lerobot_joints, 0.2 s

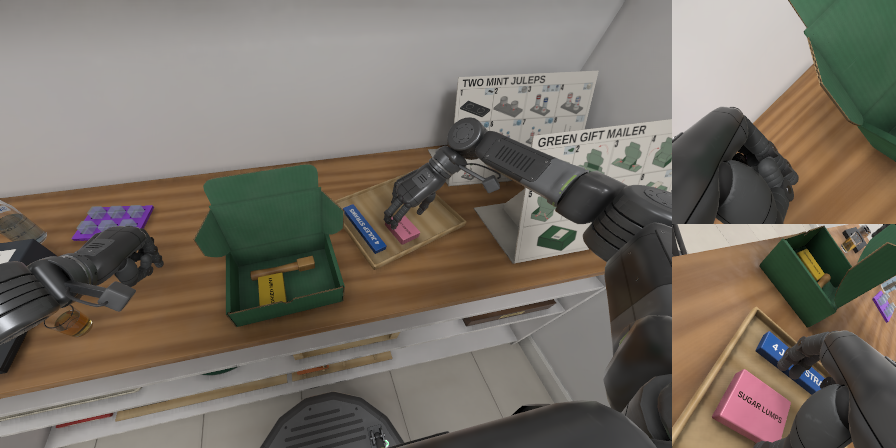R joints 70 51 -75 71 116 -78 -96, 497 -287 866, 11 3 -99, -27 96 0, 72, tips 15 4 124, 24 90 125, 7 90 126, -10 40 66, -22 39 60. L joints 45 78 -57 135 34 -50 56, 421 251 940, 25 -7 -97, -93 25 -26, 0, tips 21 -44 80, 18 -48 124, 6 -44 74, -10 -40 66, -22 -39 60. Torso joints 297. Base. Head -12 48. Camera 86 -16 1384, 63 -14 -77, -21 -98 1
{"right_j1.pos": 70.1, "right_j2.pos": 51.5, "right_j3.pos": -74.7, "right_j4.pos": 71.1, "right_j5.pos": 115.7, "right_j6.pos": -77.7, "right_j7.pos": -95.8, "right_grip.pos": 75, "right_thumb_x.pos": 14.7, "right_thumb_y.pos": 3.5, "right_thumb_z.pos": 124.3, "right_index_x.pos": 24.2, "right_index_y.pos": 90.2, "right_index_z.pos": 125.3, "right_middle_x.pos": 6.6, "right_middle_y.pos": 89.9, "right_middle_z.pos": 125.7, "right_ring_x.pos": -10.1, "right_ring_y.pos": 40.5, "right_ring_z.pos": 66.1, "right_little_x.pos": -21.7, "right_little_y.pos": 38.8, "right_little_z.pos": 59.6, "left_j1.pos": 45.2, "left_j2.pos": 77.7, "left_j3.pos": -56.7, "left_j4.pos": 134.7, "left_j5.pos": 33.6, "left_j6.pos": -50.4, "left_j7.pos": 55.6, "left_grip.pos": 0, "left_thumb_x.pos": 21.4, "left_thumb_y.pos": -44.3, "left_thumb_z.pos": 80.1, "left_index_x.pos": 17.6, "left_index_y.pos": -47.5, "left_index_z.pos": 124.5, "left_middle_x.pos": 5.8, "left_middle_y.pos": -43.9, "left_middle_z.pos": 74.3, "left_ring_x.pos": -9.9, "left_ring_y.pos": -40.3, "left_ring_z.pos": 65.9, "left_little_x.pos": -22.3, "left_little_y.pos": -38.6, "left_little_z.pos": 60.1, "t1.pos": 297.5, "forward.pos": 0.0, "left.pos": 0.0, "turn_left.pos": 0.0, "pan.pos": -11.9, "tilt.pos": 48.0}

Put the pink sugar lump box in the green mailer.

{"right_j1.pos": 67.3, "right_j2.pos": 50.2, "right_j3.pos": -74.5, "right_j4.pos": 68.6, "right_j5.pos": 115.1, "right_j6.pos": -76.1, "right_j7.pos": -99.0, "right_grip.pos": 75, "right_thumb_x.pos": 14.8, "right_thumb_y.pos": 3.2, "right_thumb_z.pos": 124.3, "right_index_x.pos": 24.2, "right_index_y.pos": 90.4, "right_index_z.pos": 125.3, "right_middle_x.pos": 6.6, "right_middle_y.pos": 90.1, "right_middle_z.pos": 125.7, "right_ring_x.pos": -10.1, "right_ring_y.pos": 40.5, "right_ring_z.pos": 65.5, "right_little_x.pos": -21.1, "right_little_y.pos": 38.8, "right_little_z.pos": 59.0, "left_j1.pos": 45.2, "left_j2.pos": 77.7, "left_j3.pos": -56.7, "left_j4.pos": 134.7, "left_j5.pos": 33.6, "left_j6.pos": -50.4, "left_j7.pos": 55.6, "left_grip.pos": 0, "left_thumb_x.pos": 21.4, "left_thumb_y.pos": -44.5, "left_thumb_z.pos": 80.1, "left_index_x.pos": 16.8, "left_index_y.pos": -48.4, "left_index_z.pos": 124.3, "left_middle_x.pos": 5.8, "left_middle_y.pos": -43.9, "left_middle_z.pos": 74.2, "left_ring_x.pos": -9.9, "left_ring_y.pos": -40.3, "left_ring_z.pos": 65.8, "left_little_x.pos": -22.4, "left_little_y.pos": -38.2, "left_little_z.pos": 60.5, "t1.pos": 297.5, "forward.pos": -0.1, "left.pos": 0.1, "turn_left.pos": 0.0, "pan.pos": -11.9, "tilt.pos": 48.0}
